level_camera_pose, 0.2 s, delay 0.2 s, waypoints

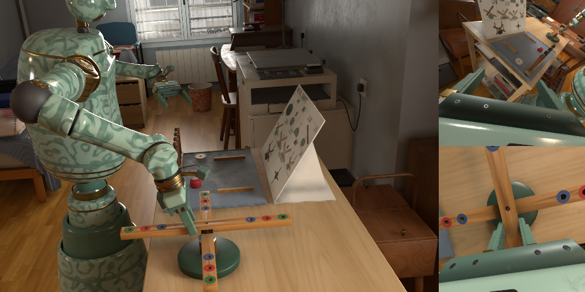R -104 598 959, 30 95 3, 7 1 -100, 30. L -209 539 1828, 51 47 -72, -78 -11 -62, 110. Base. Camera 1486, -2 38 93, 100 6 0
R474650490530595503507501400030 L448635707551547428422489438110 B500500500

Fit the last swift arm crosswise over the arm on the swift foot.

R473652490531595502506501400019
